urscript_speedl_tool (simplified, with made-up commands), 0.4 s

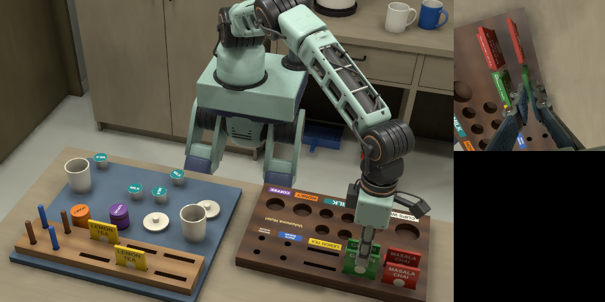R 271 873 788, 0 100 0, -29 0 -96, 6. Base. Camera 965, 0 61 79, 100 0 0

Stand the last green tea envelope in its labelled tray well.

speedl(in_tool([-0.001, -0.001, 0.025, 0.00, 0.00, 0.00]), a=5)
rq_move(243)
set_base([0.000, 0.000, 0.000])
